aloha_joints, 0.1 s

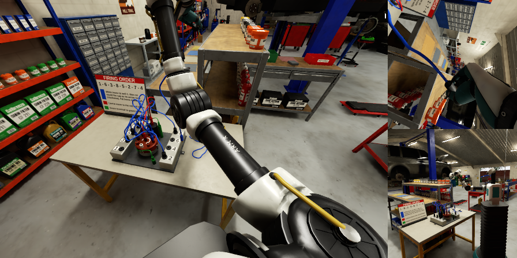R joints 86 2 67 -29 -90 -57, 627 -381 671, 23 -83 -50, 96 27 0, 6, tips 15 32 124, 15 63 125, 6 45 63, -10 43 56, -22 42 51. Torso joints 435. Base. Head -30 42. Camera 67 -45 725, 64 -37 -67, -50 -87 0
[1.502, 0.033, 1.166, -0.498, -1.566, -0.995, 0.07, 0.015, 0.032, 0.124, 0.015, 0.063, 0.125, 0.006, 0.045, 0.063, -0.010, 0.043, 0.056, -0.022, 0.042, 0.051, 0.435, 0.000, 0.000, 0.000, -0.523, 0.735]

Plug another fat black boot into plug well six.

[1.503, 0.033, 1.165, -0.497, -1.566, -0.994, 0.00, 0.020, 0.071, 0.103, 0.025, 0.019, 0.098, 0.006, 0.045, 0.063, -0.011, 0.042, 0.056, -0.022, 0.042, 0.050, 0.435, 0.000, 0.000, 0.000, -0.522, 0.735]
